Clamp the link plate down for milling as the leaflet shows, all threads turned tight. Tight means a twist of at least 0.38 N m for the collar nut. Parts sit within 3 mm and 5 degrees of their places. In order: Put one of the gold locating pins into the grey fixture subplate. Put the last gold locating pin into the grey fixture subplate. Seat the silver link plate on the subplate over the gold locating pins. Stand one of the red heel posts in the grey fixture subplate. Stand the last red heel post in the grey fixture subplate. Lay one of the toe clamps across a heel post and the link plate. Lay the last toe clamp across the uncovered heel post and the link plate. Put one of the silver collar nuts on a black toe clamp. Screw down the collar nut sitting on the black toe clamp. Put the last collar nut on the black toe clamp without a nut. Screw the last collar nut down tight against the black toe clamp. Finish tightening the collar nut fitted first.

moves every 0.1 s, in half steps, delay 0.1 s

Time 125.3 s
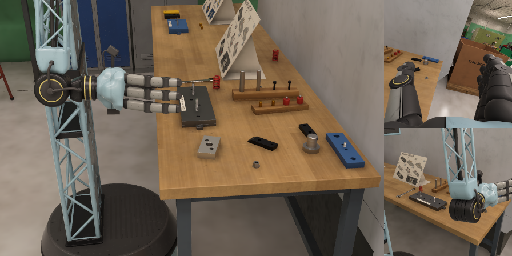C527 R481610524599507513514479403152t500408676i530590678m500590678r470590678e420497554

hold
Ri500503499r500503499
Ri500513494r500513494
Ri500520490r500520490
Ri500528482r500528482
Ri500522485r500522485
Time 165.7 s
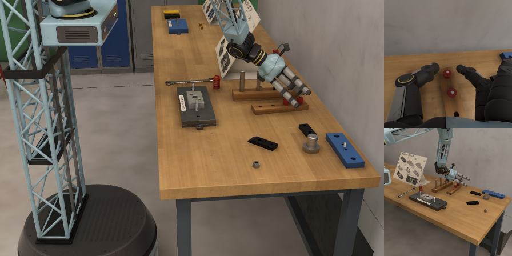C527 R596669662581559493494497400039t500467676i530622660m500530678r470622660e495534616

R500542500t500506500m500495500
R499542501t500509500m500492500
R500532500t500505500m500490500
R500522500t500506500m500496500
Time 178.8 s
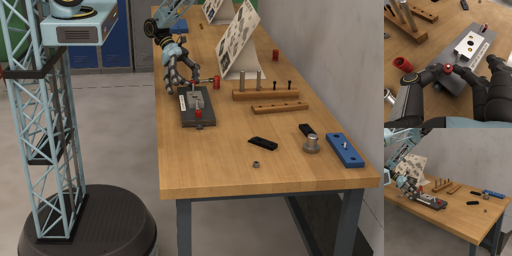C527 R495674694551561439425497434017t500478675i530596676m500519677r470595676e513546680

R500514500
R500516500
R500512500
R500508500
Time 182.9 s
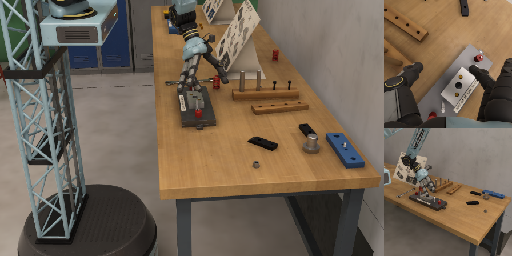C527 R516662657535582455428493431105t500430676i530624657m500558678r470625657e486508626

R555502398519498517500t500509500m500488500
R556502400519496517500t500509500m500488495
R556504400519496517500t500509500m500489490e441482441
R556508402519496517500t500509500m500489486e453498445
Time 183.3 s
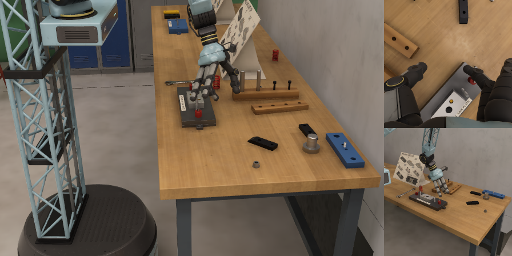C527 R527663636524591467430493429080t500440676i530624657m500543674r470625657e472502611

R552510407519496517500t500510499m500491486e470502462
R550510414518496516500t500510499m500496492
R550512416517496515500t500510495m500497496
R547518413517496515500t500510491
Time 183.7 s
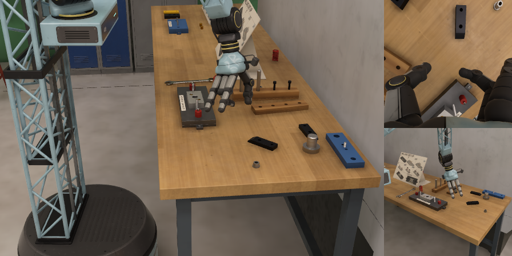C527 R538666618514597480432494427060t500451675i530624657m500534661r470625657e467506602

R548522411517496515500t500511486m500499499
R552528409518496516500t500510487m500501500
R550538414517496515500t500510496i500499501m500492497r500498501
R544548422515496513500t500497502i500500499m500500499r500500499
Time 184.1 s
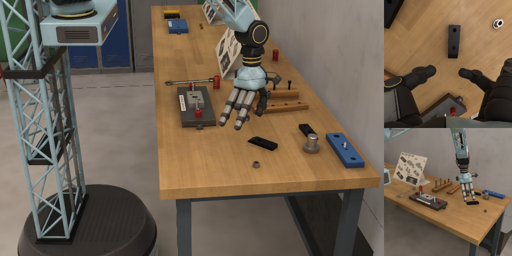C527 R548672599502600492435496424046t500464661i530624657m500533660r470624658e464524586

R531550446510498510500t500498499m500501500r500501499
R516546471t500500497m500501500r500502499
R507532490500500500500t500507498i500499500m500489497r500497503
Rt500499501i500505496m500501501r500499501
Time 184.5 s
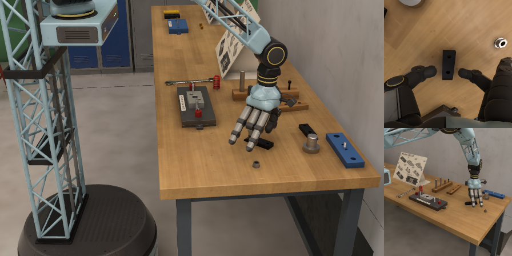C527 R553681592497600497435496424042t500464660i530619662m500530659r470625657e466538581

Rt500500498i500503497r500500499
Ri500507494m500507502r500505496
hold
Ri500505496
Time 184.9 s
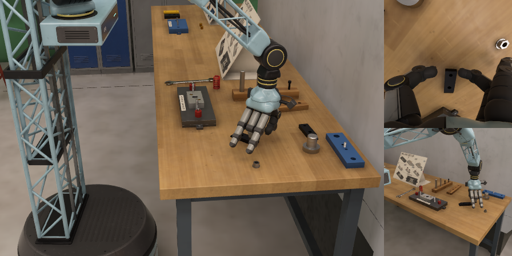C527 R553681591498600497435496424045t500465658i530622660m500533660r470624658e466538581

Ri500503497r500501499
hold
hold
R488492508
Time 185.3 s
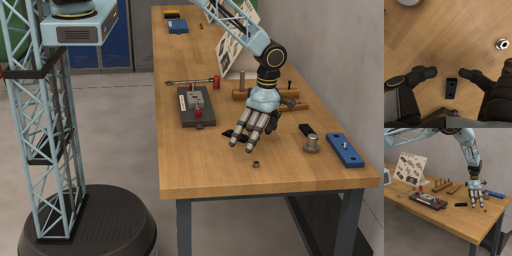C527 R553681591498600497435496424045t500465658i530625657m500533660r470625657e466538581

R471484519
R448482533
R431486541
R425496546
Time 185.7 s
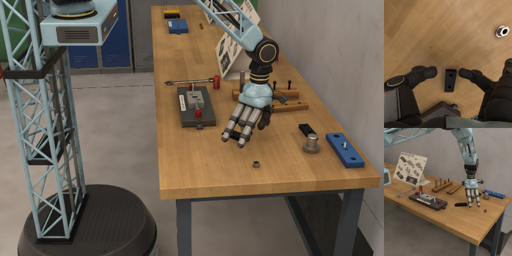C527 R543678597498600497435496424045t500465658i530625657m500533660r470625657e462530581

R431504544500502503500
R451514533
R471518519
R487514507
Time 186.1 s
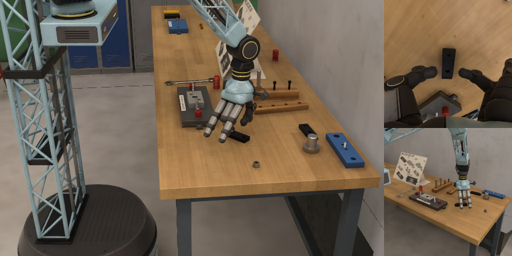C527 R532680604497600496435495424045t500465658i530625657m500533660r470625657e461525583

hold
hold
hold
hold
R500518503500502500500
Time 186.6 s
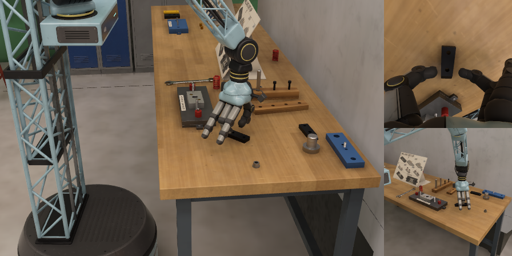C527 R532681604497600497435495424045t500465658i530625657m500533660r470625657e461525582

R498534504499504499500
R498538504
R499528501500502500500
R499516499
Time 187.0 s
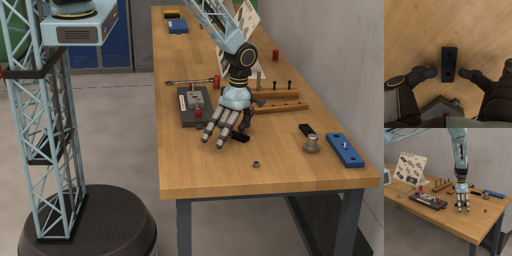C527 R532687605497600496433495426045t500465658i530625657m500533660r470625657e464529583

hold
Rt500505501m500496500
Rt500509501m500493500
R499504499t500512501m500490500
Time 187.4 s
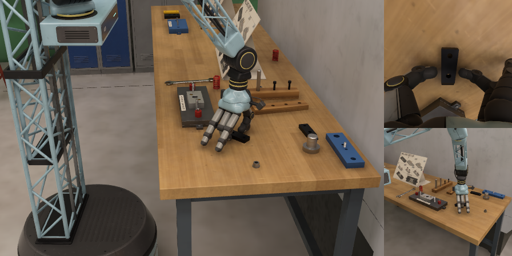C527 R532688605498600497433496426042t500466657i530625657m500532660r470625657e464530582

R499506499t500511501m500489500
Rt500509501
R499504499t500497500i500499501m500496498
Rt500503497i500494505m500485492r500495504
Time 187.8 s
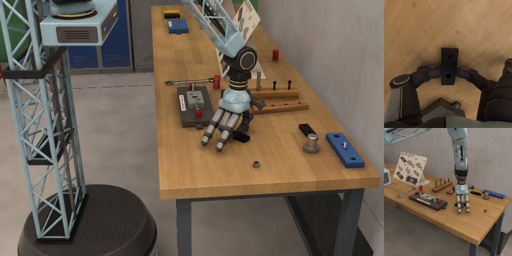C527 R532688605498600497433496426027t500475658i530625657m500526661r470625657e464530582

Rt500509494i500493506m500476486r500493506
Rt500513493i500493506m500474485r500493506
Rt500515494i500492506m500474486r500492506
Ri500492506r500492506
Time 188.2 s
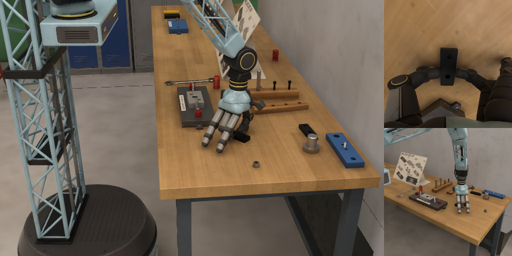C527 R532688605497600497433496426025t500474656i530618663m500523659r470618662e464530582

Rt500515494i500492506r500492506
Ri500492505r500492505
Ri500492505r500492505
Ri500492505r500492505
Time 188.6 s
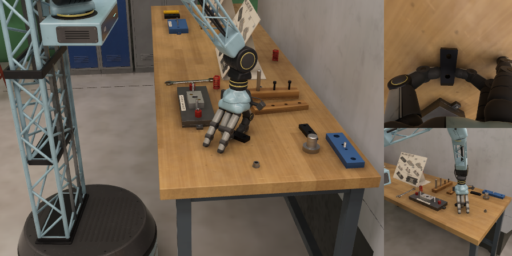C527 R532688605497600496433495426025t500474656i530612667m500523659r470612667e464530583

Ri500492505r500492505
hold
R500494500i500492505r500492505
R500478503
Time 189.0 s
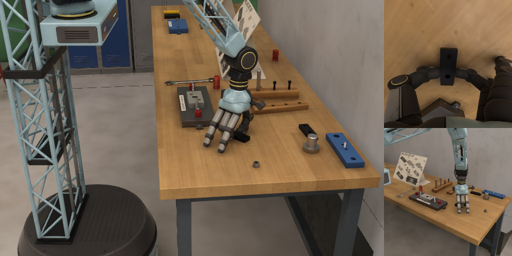C527 R532688605496600495433494426025t500474656i530610668m500522659r470610668e465529583

R497454506503508497500i500492505r500492505
R491434511503518497500t500515493i500493504r500493504
R480422522501528499500
R467424537500532500500
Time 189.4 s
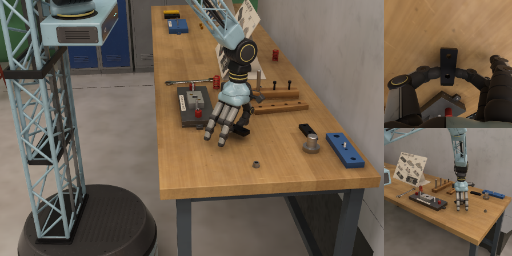C527 R530678606497600497427496432025t500474657i530600674m500523659r470600674e460520585

R458430551500536500500
R450444561500536500500
R445456566501536501500
R440468571501536501500
